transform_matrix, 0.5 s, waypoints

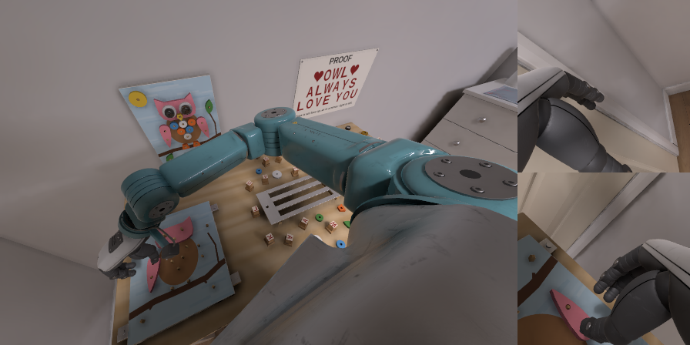R 400 72 79, 0 0 -100, 29 96 0, 32, tips 15 23 125, 21 71 126, 4 71 126. L 282 468 167, 0 0 -100, -98 -17 0, 96, tips 15 12 123, 21 -106 124, 4 -106 125. Base. Head -43 49. Camera 143 -53 514, 48 -45 -75, -68 -73 0
right matrix: -0.958 0.286 0.000 0.400 0.286 0.958 0.005 0.072 0.002 0.004 -1.000 0.079; gripper: 0.032; thumb: 0.015 0.023 0.125; index: 0.021 0.071 0.126; middle: 0.004 0.071 0.126
left matrix: 0.175 -0.985 0.003 0.282 -0.985 -0.175 0.000 0.468 0.000 -0.002 -1.000 0.167; gripper: 0.096; thumb: 0.015 0.012 0.123; index: 0.021 -0.106 0.124; middle: 0.004 -0.106 0.125
base: 0.000 0.000 0.000
head: -0.751 0.850

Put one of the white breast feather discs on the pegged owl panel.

right matrix: -0.958 0.286 -0.001 0.400 0.286 0.958 0.005 0.072 0.002 0.005 -1.000 0.078; middle: 0.004 0.071 0.125
left matrix: 0.175 -0.985 0.003 0.282 -0.985 -0.175 0.000 0.468 0.000 -0.003 -1.000 0.167
base: -0.024 -0.018 -0.164
